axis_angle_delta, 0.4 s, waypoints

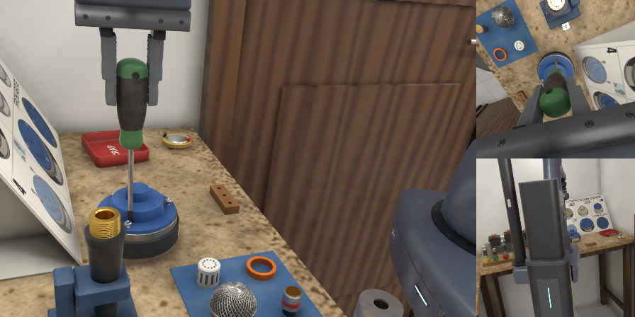R 517 6 228, 0 0 -100, 95 32 0, 33. Camera 401 496 392, -1 -91 -42, -99 -3 11

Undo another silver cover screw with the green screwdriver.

position: 0.2 0.1 0.0; rotation: 0.00 0.00 -1.00 52.3; gripper: 2.3
